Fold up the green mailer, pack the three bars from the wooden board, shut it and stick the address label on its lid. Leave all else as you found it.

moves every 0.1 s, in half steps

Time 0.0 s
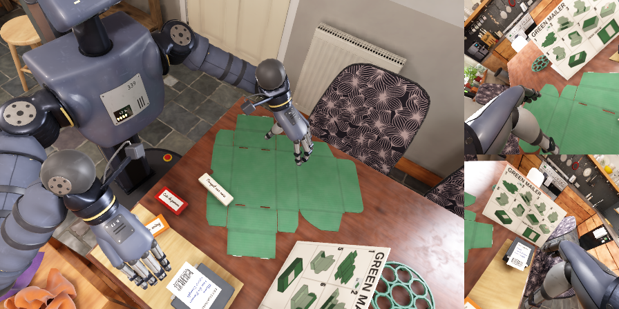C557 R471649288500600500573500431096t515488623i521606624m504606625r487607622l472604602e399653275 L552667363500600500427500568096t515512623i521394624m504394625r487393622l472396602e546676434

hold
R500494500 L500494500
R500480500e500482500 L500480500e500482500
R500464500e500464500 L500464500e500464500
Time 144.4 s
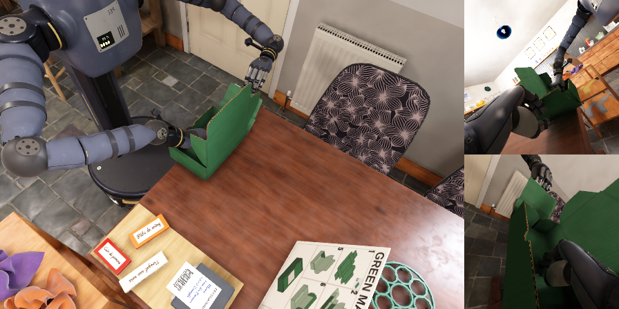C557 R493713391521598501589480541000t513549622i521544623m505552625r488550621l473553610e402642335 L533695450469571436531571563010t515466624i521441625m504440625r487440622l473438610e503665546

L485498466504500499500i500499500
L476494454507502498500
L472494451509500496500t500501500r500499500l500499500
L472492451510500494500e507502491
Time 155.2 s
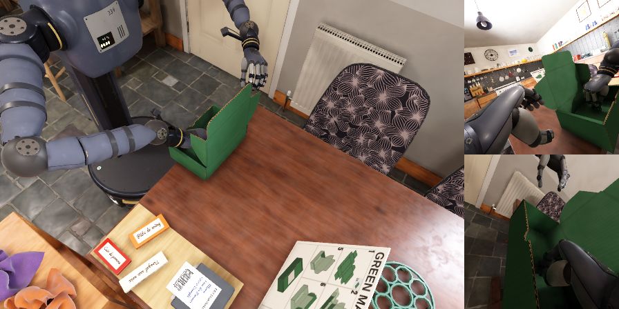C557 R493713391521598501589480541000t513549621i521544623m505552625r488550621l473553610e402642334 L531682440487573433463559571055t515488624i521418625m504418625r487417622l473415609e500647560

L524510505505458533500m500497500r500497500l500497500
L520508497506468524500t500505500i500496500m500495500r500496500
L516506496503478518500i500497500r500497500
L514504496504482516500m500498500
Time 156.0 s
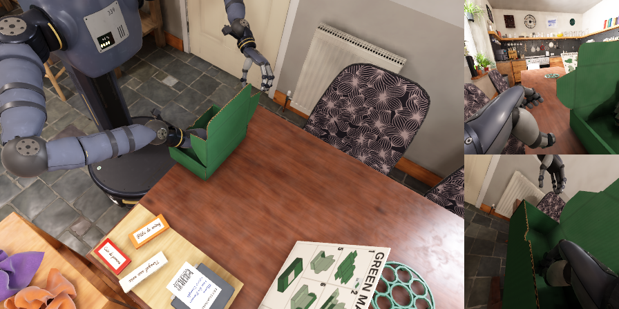C557 R493713391521598501589480541000t513549621i521544623m505552625r488550621l473553610e402642334 L537683440490573432421535550069t515495624i521411625m504411625r487410622l473410609e505635558

L520506466515478534500
L520504458520488533500
L519502455523502527500
L517502455524518519500e542466441
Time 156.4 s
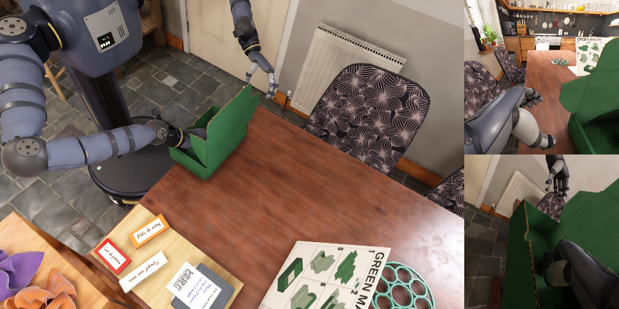C557 R493713391521598501589480541000t513549621i521544623m505552625r488550621l473553610e402642334 L540684433479578441411509545074t515498624i521408625m504408625r487408622l473407608e512632549

L517498455523526513500e541468437
L512498466516522509500
hold
L505502495
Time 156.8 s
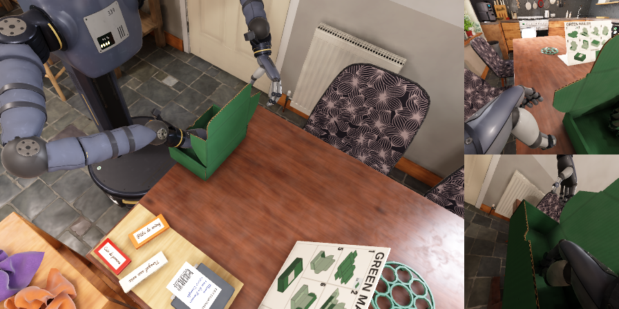C557 R493713391521598502589480541000t513549621i521544623m505552625r488550621l473553610e402642335 L541683427466582454418498557075t515498624i521408625m504408625r487408622l473407608e518627540

L505504497
hold
L492506477
L473504457
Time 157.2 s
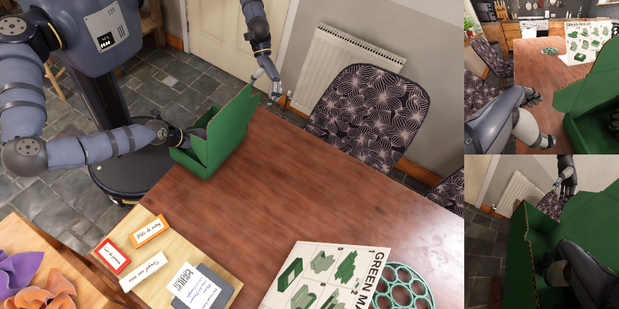C557 R493713391521598501589480541000t513549621i521544623m505552625r488550621l473553610e402642335 L540683426466582454418498557075t515498624i521408625m504408625r487408622l473407608e518627539

L459504461
L452504484
L446504506
L442506515
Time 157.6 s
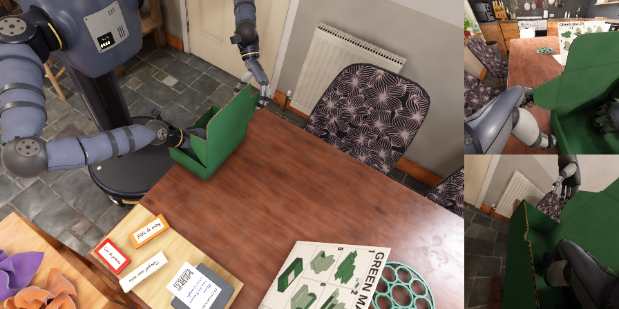C557 R493713391521598501589480541000t513549621i521544623m505552625r488550621l473553610e402642335 L529683423466582454418498557075t515498624i521408625m504408625r487408622l473407608e519629538

L437506501501492502500
L437506482501482502500
L439504460500476500500i501504501e521516448
L447504445500470500500i502506501
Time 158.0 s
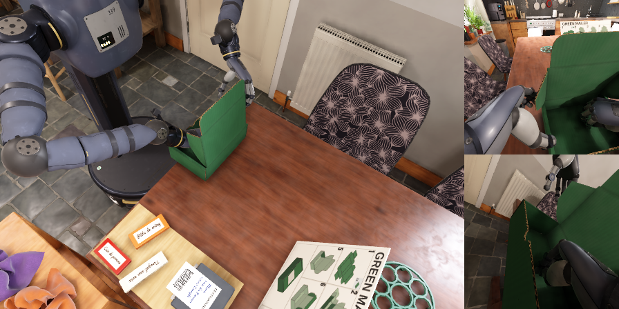C557 R493713391521598501589480541000t513549621i521544623m505552625r488550621l473553610e402642334 L516683421473582450411499546077t515498624i519404625m504408625r487408622l473407608e520632535

L463504433499468502500i503506501
L482504424499470502500i503507501
L502506421502474501500i503505501
L517506426502478501500e511510403
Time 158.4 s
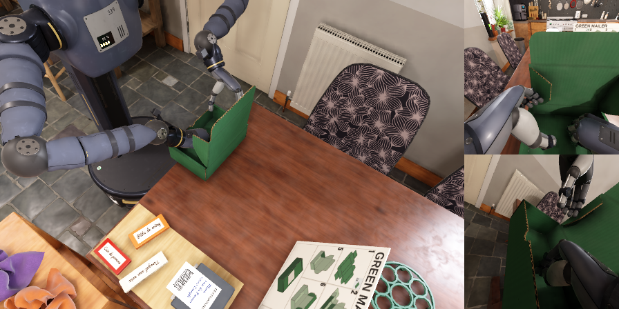C557 R493713391521598501589480541000t513549621i521544623m505552625r488550621l473553610e402642335 L511683407485582445403498524073t515498624i521412626m504408625r487408622l473407608e526637513

L519506447499484502500i502500500e505498437
L512504474i501498500e501498473
Li501497500
Li500495500
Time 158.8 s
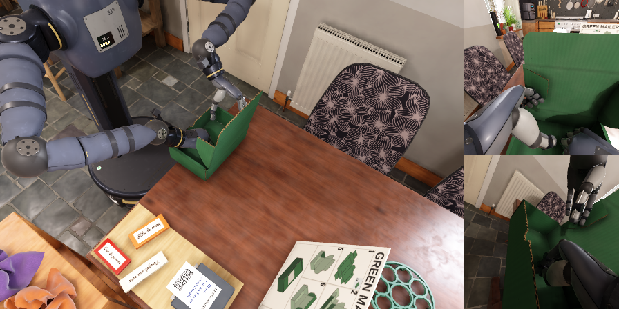C557 R493713391521598501589480541000t513549621i521544623m505552625r488550621l473553610e402642335 L513683401489582443401498517073t515498624i522413626m504408625r487408622l473407608e526637505

Li500495499
Li500495499
Li500495499
L507504496502500501500i500495499
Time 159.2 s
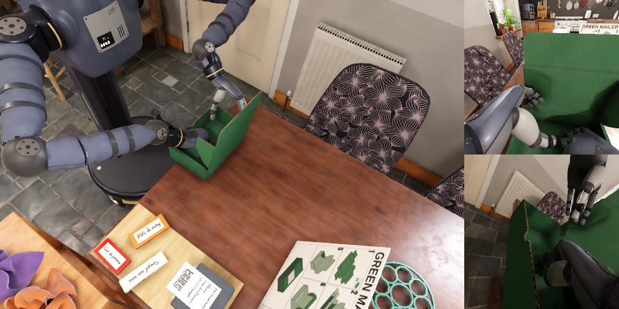C557 R493713391521598501589480541000t513549621i521544623m505552625r488550621l473553610e402642335 L513683401489582443402498517074t515498624i522410625m504408625r487408622l473407608e526637505

Li499495499
L505506495
hold
Li500496500
